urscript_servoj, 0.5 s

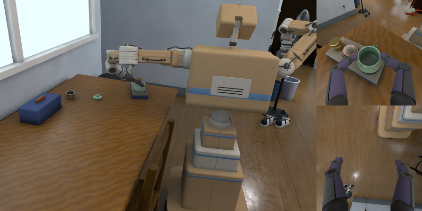R joints 155 42 -139 106 -84 43 45, 336 -381 193, -10 0 -100, 0 100 0, 126, tips 0 -74 146, 0 74 147. L joints 81 133 -96 107 -49 55 119, 171 501 84, 55 -60 -58, -74 -67 0, 52, tips 0 34 146, 0 -34 146. Torso joints 358. Base. Camera -1412 269 698, 90 6 -43, 10 -99 7
servoj([2.7112, 0.7392, -2.4195, 1.8434, -1.4644, 0.7534, 0.7849]) # right
rq_move(0) # right
set_thumb([0.000, -0.074, 0.146]) # right
set_index([0.000, 0.074, 0.147]) # right
servoj([1.4176, 2.3236, -1.6672, 1.8629, -0.8621, 0.9657, 2.0803]) # left
rq_move(150) # left
set_thumb([0.000, 0.034, 0.146]) # left
set_index([0.000, -0.034, 0.146]) # left
set_torso([0.358])
set_base([0.000, 0.000, 0.0000])

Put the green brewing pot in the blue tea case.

servoj([1.4455, 2.2994, -1.7542, 1.8413, -0.8296, 0.9372, 2.0477]) # left
rq_move(179) # left
set_thumb([0.000, 0.011, 0.139]) # left
set_index([0.000, -0.001, 0.135]) # left
